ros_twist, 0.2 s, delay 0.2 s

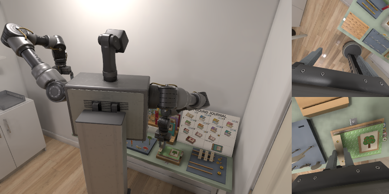R 335 -276 871, 0 0 -100, -33 -94 0, 21. L 425 436 1292, 0 0 -100, 0 -100 0, 110. Base. Camera -719 -216 1797, 89 6 -45, 8 -100 3

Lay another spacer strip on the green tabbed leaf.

right_twist: {linear: {x: 0.001, y: 0.000, z: -0.039}, angular: {x: 0.00, y: 0.00, z: 0.00}}
right_gripper: {position: 0.015}
left_twist: {linear: {x: 0.000, y: 0.000, z: 0.000}, angular: {x: 0.00, y: 0.00, z: 0.00}}
left_gripper: {position: 0.110}
cmd_vel: {linear: {x: 0.000, y: 0.000}, angular: {z: 0.00}}
